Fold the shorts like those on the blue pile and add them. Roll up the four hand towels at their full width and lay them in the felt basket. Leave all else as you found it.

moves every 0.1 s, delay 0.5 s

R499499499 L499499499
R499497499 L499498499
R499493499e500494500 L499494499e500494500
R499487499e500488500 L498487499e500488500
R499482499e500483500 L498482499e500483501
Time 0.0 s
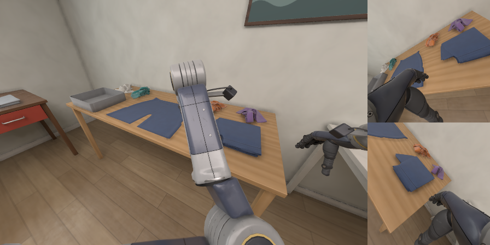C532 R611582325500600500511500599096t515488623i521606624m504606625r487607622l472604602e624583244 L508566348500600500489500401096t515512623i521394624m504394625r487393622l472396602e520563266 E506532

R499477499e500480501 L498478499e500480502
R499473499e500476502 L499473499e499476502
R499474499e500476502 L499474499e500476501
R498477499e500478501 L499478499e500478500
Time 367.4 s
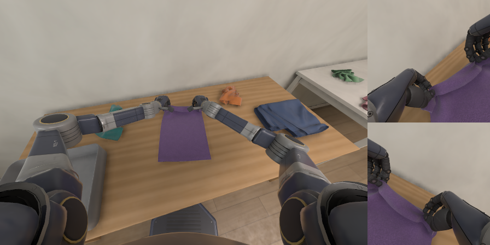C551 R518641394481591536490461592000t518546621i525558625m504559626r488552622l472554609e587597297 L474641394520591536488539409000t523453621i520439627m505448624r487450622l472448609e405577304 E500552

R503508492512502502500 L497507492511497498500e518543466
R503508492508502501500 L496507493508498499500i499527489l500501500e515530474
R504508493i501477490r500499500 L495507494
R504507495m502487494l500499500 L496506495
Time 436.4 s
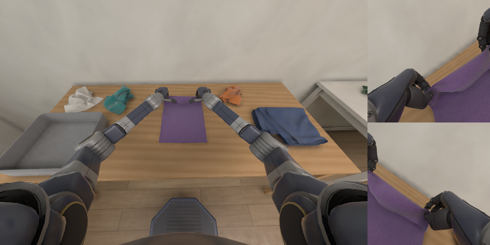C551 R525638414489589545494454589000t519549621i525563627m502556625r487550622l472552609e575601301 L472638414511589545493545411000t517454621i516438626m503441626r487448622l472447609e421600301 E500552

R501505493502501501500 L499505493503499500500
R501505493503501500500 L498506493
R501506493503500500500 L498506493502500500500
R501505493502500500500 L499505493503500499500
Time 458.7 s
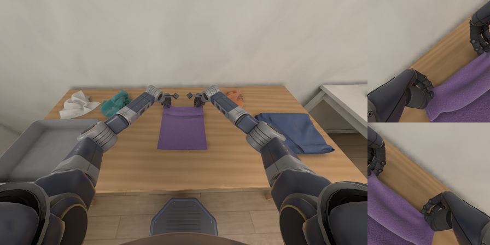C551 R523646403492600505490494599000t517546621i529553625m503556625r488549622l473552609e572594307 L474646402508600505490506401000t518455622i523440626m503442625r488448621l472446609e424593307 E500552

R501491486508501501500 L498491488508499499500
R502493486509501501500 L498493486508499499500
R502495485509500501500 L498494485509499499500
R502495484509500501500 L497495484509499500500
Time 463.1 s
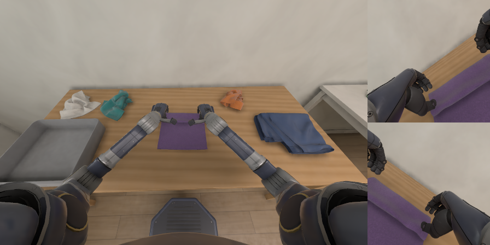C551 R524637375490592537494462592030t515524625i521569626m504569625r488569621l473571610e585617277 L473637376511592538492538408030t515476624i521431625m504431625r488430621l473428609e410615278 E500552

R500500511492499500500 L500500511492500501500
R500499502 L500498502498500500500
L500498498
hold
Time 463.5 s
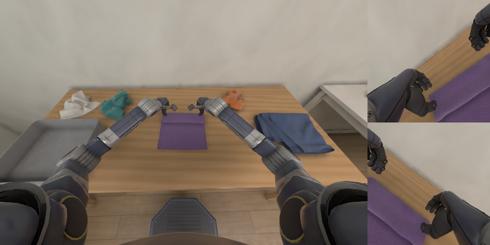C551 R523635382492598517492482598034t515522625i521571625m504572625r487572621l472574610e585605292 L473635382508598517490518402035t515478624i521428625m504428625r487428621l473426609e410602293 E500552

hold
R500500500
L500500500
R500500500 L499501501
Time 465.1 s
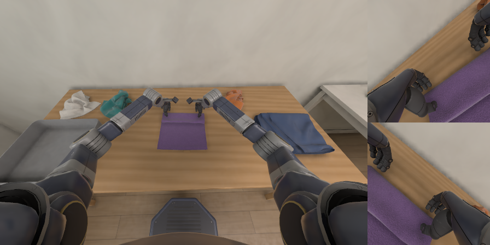C551 R523647386494600494490505599037t515521624i521573625m504573625r487574621l472575610e578599300 L473647389506600494489495401038t515479624i521427625m504427625r487427621l473424609e418597302 E500552

R500503499 L500503499
Rt501501500i500498500m500498500r500497500l500497500 Lt501498500i500503500m500503500r500503500l500503500
R500503499t501504500r500494500l500494500 L500503499499500500500t501492499i500504499m500502499r500506500l500506500
R500503500t501502500i500497500m500497500r500497500l500498500 L500503500t502482496i500509498m500505498
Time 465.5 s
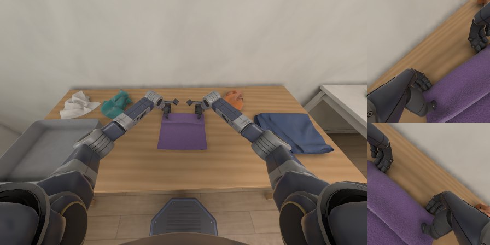C551 R523651387493599491489508599035t515522624i521572625m504572625r487573621l472575610e577599302 L473651389506599492489492401036t514478624i521427625m504427625r487427621l473425609e421597303 E500552

R500502501499500499500t501506499m500498499r500495500l501495500 L500502501t503470490i500514496m500508497r500504500l500504500
Rt502516496i500492498m500496498 L500502501499500500500t504466487i500516495m500509497
R500502501499500500500t500504500i500496500m500496500 L499502501t503472488i499515496m500508498r500503500l500503500
R500502501499500500500t500497501i500497501r500497500l500496500 L499501501499500500500t502479491i499515496m500507499r500503500l500503500
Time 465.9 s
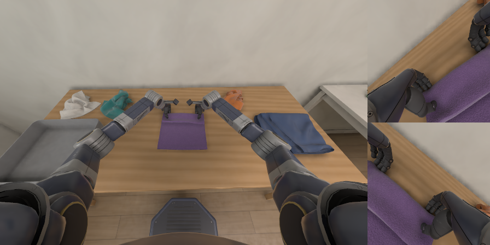C551 R523651387493599491489508599034t515522624i521571625m504571625r487572621l472574610e576599302 L473651389506599491488492401034t514478624i521429625m504429625r488428621l473426609e421597303 E500552

R500501501499500500500i500498501m500497501 L499500501499500501500t502480491i499516496m500508499r500504500l500504500
R500502501498500500500i500496500m500496500r500496500l500496500 L499500502498500501500t503478490i500517495m500509498r500504500l500504500
R500502500498500500500t500499501m500498500r500496500l500496500 L499501502498500500500t503477489i500518494m501509497r500504500l500504500
R501501500498500499500t501514497i499492498m500497499r500495500l500496500 L499501501498500500500m501509497r500504500l500504500
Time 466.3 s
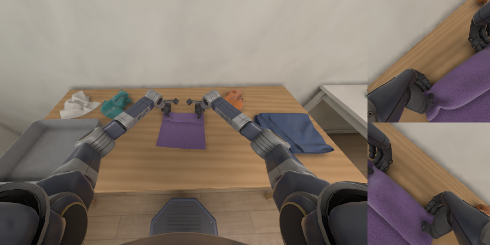C551 R523651387494599489489510599023t516528623i521566624m504568624r488566621l473568610e576598303 L474652390506599489488490401010t516460620i521435624m504435623r488433621l472431609e422597304 E500552

Rt502529490i499485495m500494497 Lt502478490i499517494r500504500
Rt504538484i499481492m500490496r500497500l500497500 L500501499t502480492i499516495
Rt503531486r500497500 Lt501481492i499515495l500501500
Rt503527487i499482493m501492497r500497500l500497500 Lt502476488i499519493m500510496r500503500l500502500
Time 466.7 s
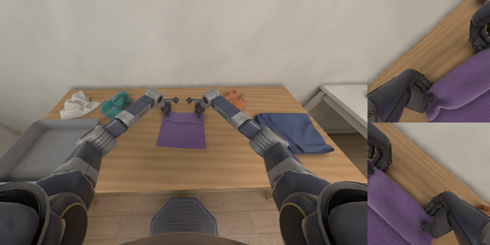C551 R523651388494599487489513599023t515525624i521563625m504564625r488563622l473564610e574597304 L473651390506599487488488401008t516459620i521437625m504437624r487437622l472436609e423596305 E500552

Rt503527487m501492498r500497500 Lt503474487i499520493
Rt503528487i499481493l500497500
Rt504528486i500480492m500491497r500497500 Li499520492m500510496
Rt504529486i500479492m500490497r500497500l500497500 Lt503474486i499521492m500511496r500502499l500501500
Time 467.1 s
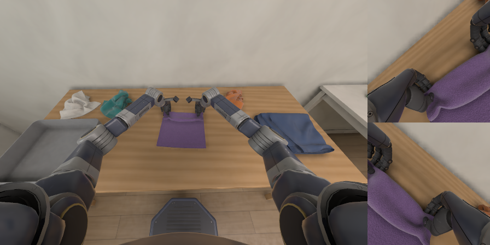C551 R523651388495599485489514598007t516537622i521559624m504560623r487558622l472560610e574596305 L474651390506599486488486402007t517459621i521437625m504438625r487440622l472439609e424595306 E500552

Ri500478491m500490496r500497500
Rt503530485l500498500 Lt503473486
Rt504531485i501477491m501490496r500498500l500498500 Lr500502500
Li501522492
R502501498502501500500m501489496r500498499 L498500499502499501500m501511496l500501500e497498500
R502497498506501501500t505532484i503476490r500497499l500498500 L498496498506499500500r501502499
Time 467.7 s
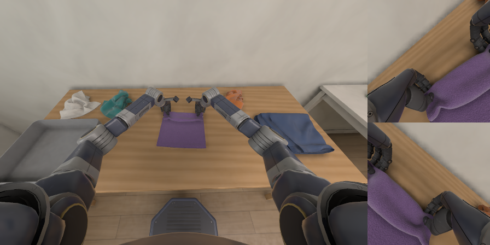C551 R523651388495599486489514598006t516538622i520559625m504558624r487554622l472556610e574596305 L474651391506599486488487402006t516459621i519437625m503439625r487442622l472441609e424595306 E500552

R503494497509501501500m500489495 L499492497509499499500t502472485r501502499
R503491497511501501500m500489495 L499491497510499499500i497522491m501511495r500502499l501501500
R501488495512501501500t504533483m501488495r500498500 L499488496511499499500r500502500
R500484492512501501500i500475489l501499500 L499483493513499499500
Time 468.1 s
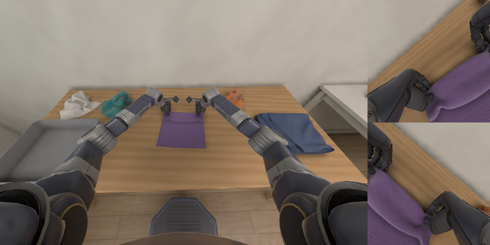C551 R523651388494599486489513599005t514538623i516558626m504557625r487552622l472553610e574596305 L474651391506599486488487402006t517459621i521437626m503439625r487443622l472442609e424595306 E500552

R501483490512501501500 L499482490512499499500t503473486
R501486490510501501500e511509486 L499486489510499499500m502511495
R500490490508500501500e508508488 L499490489508499499500i502523491
R501491490508500501500m500488494e506509487 L500492490508500499500l500501500
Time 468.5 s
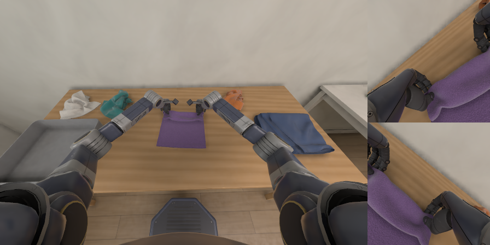C551 R523647388493600500490499600004t516539623i520558626m503556625r487550621l472552610e578600300 L473648390507600500489500401004t517458621i520437626m503440625r487444622l472443609e419597302 E500552

R501492488508501501500l500499500 L500493489508500499500
R500494485509501501500 L500493486508499499500t501473486e495512483
R500494484509500501500 L500494484509499499500r500501500e496513481
R500495484509500501500r500499500 L500495483509499499500
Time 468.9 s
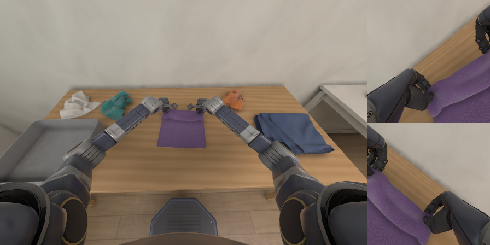C551 R523641385491598517492483598003t516539623i520559627m505556626r487549622l473551610e583605294 L473641387509598517491518402003t517457621i518437626m504440625r487445622l473444609e413602295 E500552

R500497485508501501500 L500497484508499499500i497525490
R500500485507501500500m500487494 L500500486507500499500m500513494
R500501486506500500500 L500502486506500500500r500501499l500501500
R499501486505500501500i499473488 L500501486506500500500
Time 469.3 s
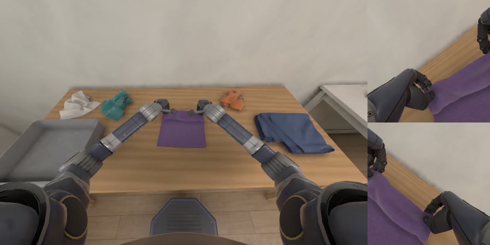C551 R523638380490595529493470595003t516540622i520559627m505557626r487549622l473550610e585610286 L473638382510595529492530405003t520456621i523437626m505440626r487445622l473444609e410608288 E500552

R500502486505501501500 L500502486505500499500t498473485r500501500
R500505487505500500500e495511479 L500504487505499499500
R500506487505500500500t503532483e495510478 L500506487505499500500
R500506487505500501500 L501506487504500500500e506509480
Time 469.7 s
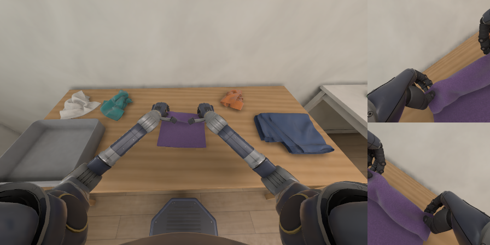C551 R523637374490591540494459591003t516540622i520559627m505557626r487549622l473550610e585618276 L473637377511591540493541409003t522456621i526437627m505440626r487446622l473445609e410615278 E500552

R500506488504500501500r501499500 L500506488504500500500e505508481
R500507489503501500500 L500507490503500500500e507508481
R500508490502501500500 L500508490502500499500e509507482
R500508491502500500500 L500508490502500499500e508506482
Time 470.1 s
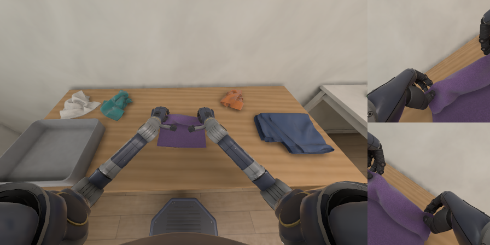C551 R523638369489588547494452588003t517540622i521559627m505557626r487549622l473550610e582623266 L473638371511587547494548413003t522456621i527437627m505440626r487447622l473445609e413621268 E500552

R500509490502500500500 L500509490502500500500
R500511489 L501511490
R500510491 L500509492
L500504495
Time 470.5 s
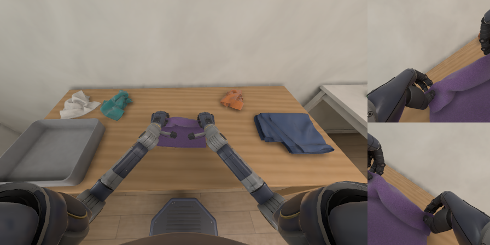C551 R523641365489585552496447585003t517541622i521559627m505557626r488549622l473550610e578627255 L473642367512585552494553415002t522455621i527436627m505440626r487447622l473445609e416625258 E500552

hold
hold
hold
hold
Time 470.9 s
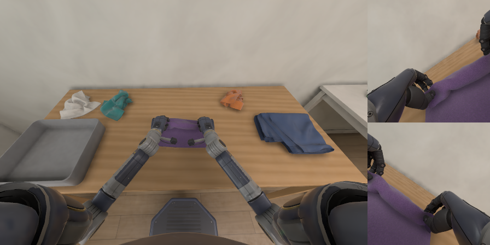C551 R523646361489584554496445584003t517541622i521559627m505557626r488549622l473550610e574629248 L473646363512584554495554416002t522455621i527436627m505440626r487447622l473445609e420628251 E500552

hold
R500499498 L500499499
hold
R501499498
hold
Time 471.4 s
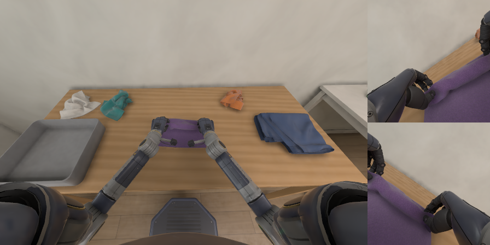C551 R523646360489584554496446584003t517541622i521559627m505557626r488549622l473550610e574630246 L473647362512584553495554416002t522455621i527436627m505440626r487447622l473445609e420628249 E500552

hold
R500499495 L500499494
R500499492 L500499490
R500500490 L500500489
R500501491 L500501490
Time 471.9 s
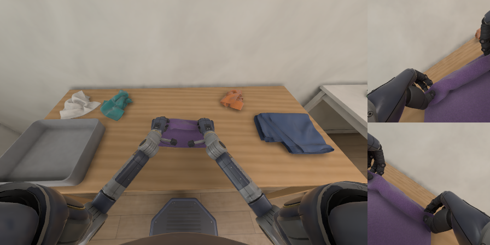C551 R523646360489584554496446584003t517541622i521559627m505557626r488549622l473550610e574629246 L473646362512584553495554416002t522455621i527436627m505440626r487447622l473445609e420628249 E500552

R500501494 L500500494
hold
hold
hold
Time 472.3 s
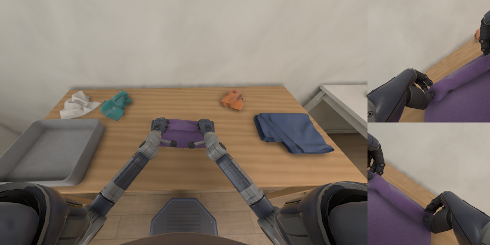C551 R523646358489584554496446584003t517541622i521559627m505557626r488549622l473550610e575629245 L473646360512584553495554416002t522455621i527436627m505440626r487447622l473445609e420628247 E500552

R500496501t503531484i498473488r500499499 L500496500t498474486
R500492501t502523490i499479492m500490495r500502500l499503500 L501493502t496483492i493520493m500509496r500498500l500497500
R500492499499500500500t499505498i499493496m499499497r499510500l499509500 L501493500499500500500t494499500i495510496m499503498r500493500l500494500
R500494497498499500500t498495502i498499498m499502499r500508500l500510500 L500494497498500500500t493512503i496503498m499498499r500492499l501493500
R500494496497500500500t498487502i498508499m500508499r500510500l500513500 L499493496498500500500t494517503i498499498m500494499r500492499l500490500
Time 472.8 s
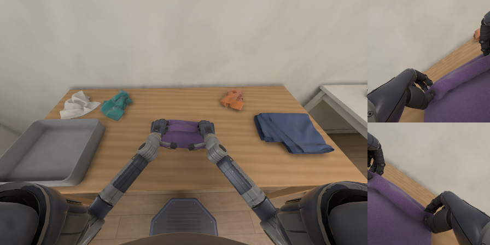C551 R523647356489584554496446584003t517541622i521559627m505557626r488549622l473550610e577629244 L473647358512584553495554416002t522455621i527436627m505440626r487447622l473445609e419628246 E500552

R500491496496500499500t498491501i499502498m500503499l500506500 L500491496496500501500t494513502i498501499m500497500r500495500l500494500
R500486497495500499500t499486500i500509498m500509499r500508499l501507500 L500486496495501501500t497514501i498494500m500492500r500492501l500492500
R500483499494500500500t500497500i500501500m500502500l500504500 L500483498493501501500t499505500i500496500m500496500l500495500
R501485504491499499500t500492500i501509501m500509501r500509500l501509500 L499484503491500501500t501506500i500492500m500493500r500491500l500491500
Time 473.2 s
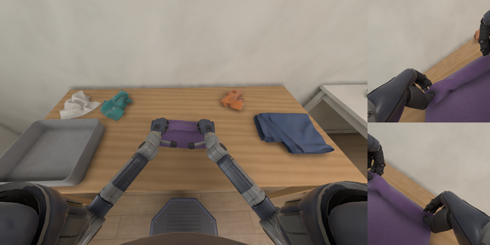C551 R523644357489584553496446584004t517540623i522559627m504558626r488551622l472553610e577629245 L473645359512584553495553416003t520456621i523435627m504440626r487445622l473443609e419628247 E500552

R501487510488499499500t500496500r500509500l500509500 L500487508489501501500
R500487513488499499500i500505500m500505500 L500488511488501501500t501502500
R500488514488499499500 L500488512487501501500t500502500i500497500m500497500r500497500l500498500
R500492517487499499500t501498500i500502500m500502500r500503500l500503499 L500493515487501501500t500502500i500497500r500497500l500498500
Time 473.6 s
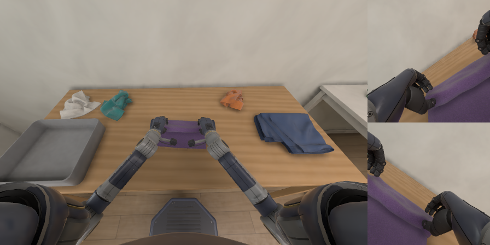C551 R523641355490587548495452587020t515528624i520564625m504564625r488562622l472564610e578628248 L473641357511587548494549413023t514473625i521436625m504435625r487436621l473434609e416626251 E500552

R500498521486499498500m500502500 L500498519486501502500m500498500r500498500
R500501523486499498500 L500501522486501502500
R499501521487499499500t500499500l500501500 L501501522487501501500
R499499512492499500500 L500500513492501500500
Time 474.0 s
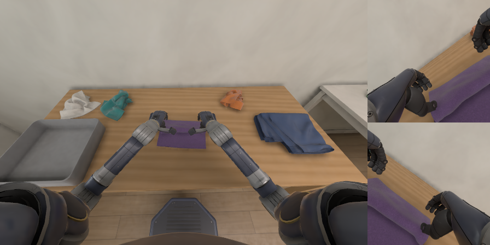C551 R523635358490594533493467594036t514522624i521572626m504572626r487572621l473574610e582624264 L473635360510594533492534406036t515479625i521428625m504428625r487428622l473425609e412621266 E500552

R500498503498500500500 L500499503498500500500
hold
hold
R499501485501501500500t500502500i500499500m500499500r500499500l500499500 L499500487501501500500t500499500r500501500l500501500e495503492
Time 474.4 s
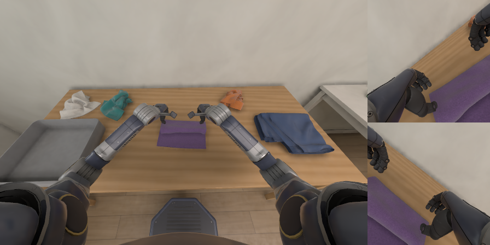C551 R523634367492599512491488599039t515520624i521574626m504574625r487574621l473577609e584613283 L473634367508599512490512401040t515480625i521426625m504426625r487425622l473424609e410611284 E500552

R497502472501502501500t500501500 L499502475501503499500i500501500m500501500e492508483
R495502466501502501500 L500501470501503499500e492512479
R495501466501501501500l500499500 L500501470501503499500e495512479
R495501467501501501500 L500502471501503499500e496512477
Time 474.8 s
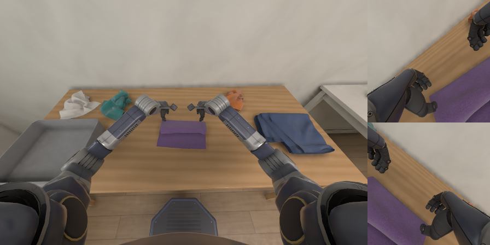C551 R523634369492600504490495599040t515520624i521574626m504574625r487575621l473577609e583610288 L473634370508600504489505401040t515480625i521425625m504426625r487425622l473423609e411607289 E500552

R496503468501502500500t500501500i500499500m500499500r500499500l500499500 L500503472501503499500t500499500i500499500r500501500l500501500e497512476
R497509471l500499500 L499508473t501494499i500502500m500501500
R499515473e497513473 L499514474t500499500
R499517474 L499516475
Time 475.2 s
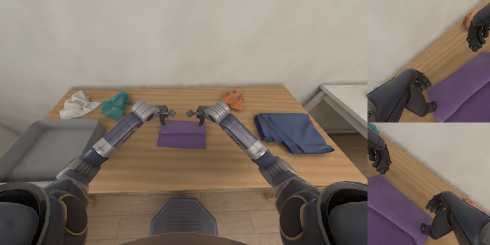C551 R522635360492599506493493600038t515521624i521573626m504573625r487574621l472576609e583614282 L473635362509599506486507401039t515480625i521426625m504426625r487426622l473424609e409610283 E500552

R499518477t500498500i500502500m500502500r500502500l500502500 L499518477t500505500i500498500m500498500r500498500l500498500
R499524485 L500524485
R500529495499500500500t500496500i500504500m500504500r500504500l500504500 L500529495499501501500t500504500i500496500m500496500r500497500l500496500e503505485
R500521501498500500500t500495500i500505500m500505500r500505500l500505500 L500521501t500505500i500495500m500495500r500495500l500495500e500500497
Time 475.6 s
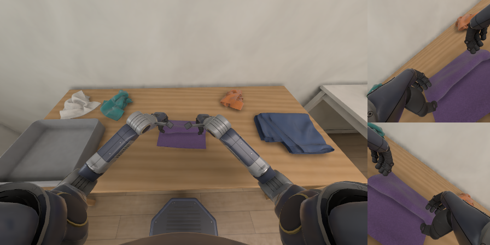C551 R520637347491599508495491600036t515521624i521572626m504573625r487573621l472575609e582621271 L473637350510599507483509402037t515478625i521426625m504427625r487427622l473425609e407616272 E500552

R500509504t500496500i500503500m500503500r500503500l500503500 L500509504498500500500m500496500r500496500
R500502504499500500500t500494500i500506500m500506500r500506500l500505500 L501502504498500500500t500506500i500494500m500494500r500494500l500495500
R501501502499500500500t500495500i500504500m500504500 L500502503t500505500l500496500
R501503501499500500500t500496500 L500503501499500500500t500505500m500495500
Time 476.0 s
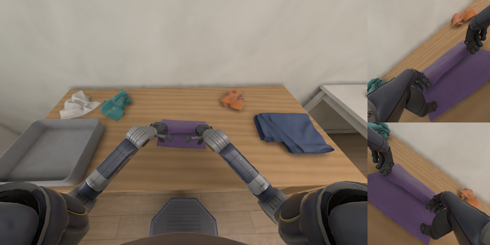C551 R519645338491599508495491600038t515520624i521574626m504574625r487574621l472576609e579627258 L472646341510599507483509402039t515480624i521426625m504426625r487426622l472424609e410622259 E500552

R501503500499500500500 L500503500m500497500
Rt499497500 Lt500504500
hold
Rt499496500
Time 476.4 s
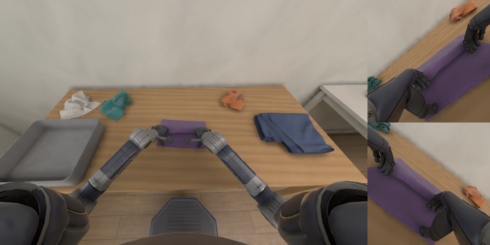C551 R519651339491599506495494600049t515514624i521578626m504578625r487579621l472581609e578627257 L472651343510599504482506402049t515485624i521421625m504422625r487421622l472419609e410622259 E500552

Rt498496500
Rt499499500r500497500l500497500 Lt499500500i500503500m500502500r500502500l500503500
Rt499506500i500497500m500498500r500493500l500494500 Lt500493500r500505500l500506500
R500502500t500513499i500493499m500496499 Lt500484499i500508500m500504500
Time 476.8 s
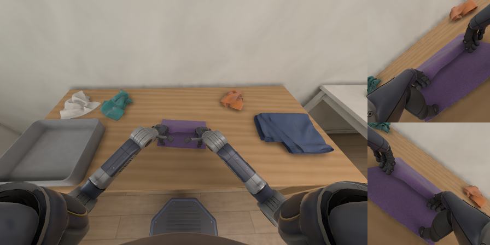C551 R519652340491599504495495600053t516513624i521581626m504581625r487582621l472584609e579627258 L472652343510599503482505402054t515487624i521418625m504418625r487418622l472416609e410622260 E500552

Rt501524496i499487499m500493499 L500502500t502472495i500513499m500507499r500504500l500504500
R500502501501500500500t502535491i499482497m500489498r500497500l500497500 L500502501501500500500t503465490i500518497m500511498r500504500l500503500
Rt502528491i499484497m500489498r500495500l500495500 L500502501i500516496m500512498r500507500l500506500
R500500500501500500500t501514496m500491499r500492500l500492500 L500501500501500500500t500490497i500509498m500510499r500509500l500508500
R500500499501500500500t499498502i500496500m500494500r500492500l500491500 L500500499501500500500t499504503i500502500r500508500l500508500
R501500499501500500500t499495503i500498500r500494500 Lt498508504i500500501m500504500r500506500l500507500
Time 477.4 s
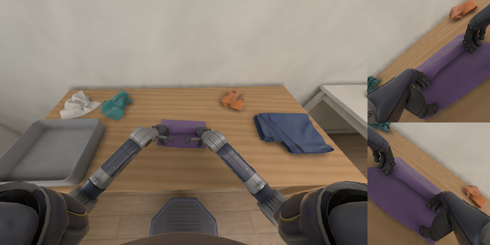C551 R519652340491599504495495600044t516519624i521577625m504579625r487576621l472578609e579627258 L472652343510599503482505402043t515480624i521424625m504420625r487422622l472421609e410622261 E500552

R501500499501500500500t499491504i501500501m500499501r500498500l500498500 L500500499501500500500t498509505m500502501r500505500l500505500
R500501500501500500500t499488504i501502501 Lt498507503i500499501r500504500l500504500
R500501500501500500500t498486504i501504501m500501501r500502500l501502500 L500500499501499500500t499505502i500499501r500503500
R500500500501500500500t499491503i500501501m500498501r500499500l501499500 L500501500501499499500t499502501i500500501m500502500r500503500l501502500
